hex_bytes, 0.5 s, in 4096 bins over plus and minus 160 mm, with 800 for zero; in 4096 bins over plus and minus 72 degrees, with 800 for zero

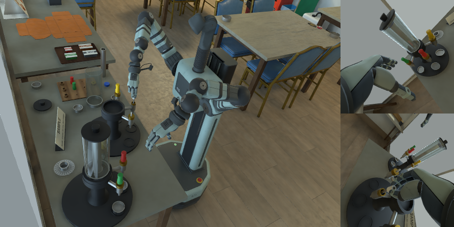R -48 931 1155, 0 100 -5, -2 -5 -100, 8, tips 12 30 104, 20 51 105, 5 50 106, -8 36 47. L 81 799 724, 0 100 1, 85 0 53, 81, tips 13 10 103, 18 -89 104, 3 -89 105, -11 -90 102. Base. Camera 1939, 10 66 74, 99 -16 0

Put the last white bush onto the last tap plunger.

8007FF849800800800FFF8008008008008008008008008008008008007FB7FF802800800800000800800800800800800800800800800800800800800800
